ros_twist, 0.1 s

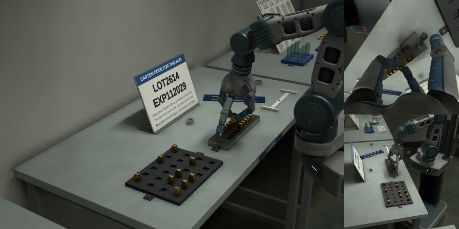R 377 -96 991, 5 -18 -98, 77 -62 16, 9, tips 0 -14 156, 98 0 156, 0 14 157, -98 0 156. Base. Camera 706 1186 1604, -9 -90 -42, -99 11 -3

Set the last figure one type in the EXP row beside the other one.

twist: {linear: {x: -0.040, y: -0.040, z: -0.121}, angular: {x: -0.04, y: 0.01, z: 0.01}}
gripper: {position: 0.000}
thumb: {thumb_x: 0.000, thumb_y: 0.000, thumb_z: 0.000}
index: {index_x: 0.000, index_y: 0.000, index_z: 0.000}
middle: {middle_x: 0.000, middle_y: 0.000, middle_z: 0.000}
ring: {ring_x: 0.000, ring_y: 0.000, ring_z: 0.000}
cmd_vel: {linear: {x: 0.000, y: 0.000}, angular: {z: 0.00}}
